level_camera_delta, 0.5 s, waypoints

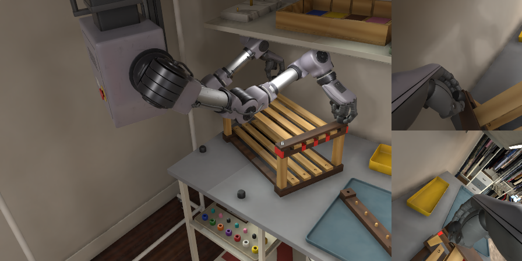R 435 693 1090, 0 100 0, 71 0 -70, 22, tips 16 28 124, 22 64 125, 5 66 125, -11 40 63, -27 37 56. L 268 693 1448, 0 100 -1, -90 0 -44, 21, tips 15 -29 124, 22 -65 125, 5 -66 125, -11 -40 61, -27 -38 56. Base. Camera 924, -6 54 84, 99 11 0

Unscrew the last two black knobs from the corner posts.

R497500499499375500484t499516496i499492498m500490497r500500495l500501497 L502500500501375501485t502484496i499508498m500510496r500499496l500499497 B500500500
